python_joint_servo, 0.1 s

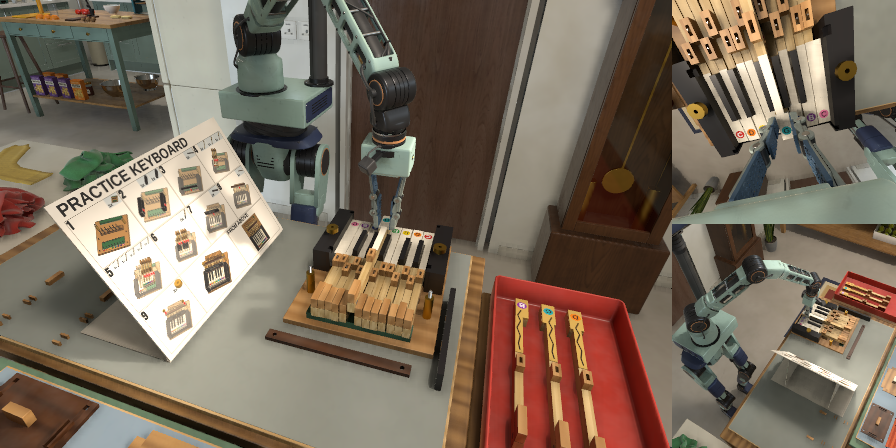R joints -50 53 4 79 1 51 49, 367 472 99, -8 1 -100, 4 -100 -1, 21. Torso joints 437. Base. Camera 1136 648 579, -79 -30 -54, -35 94 0
arm.servo_j([-0.878, 0.919, 0.064, 1.372, 0.023, 0.896, 0.862])
arm.gripper.move(0.021)
torso.move(0.437)
base.move(0.000, 0.000, 0.000)

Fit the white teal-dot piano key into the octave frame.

arm.servo_j([-0.878, 0.927, 0.064, 1.374, 0.022, 0.884, 0.859])
arm.gripper.move(0.009)
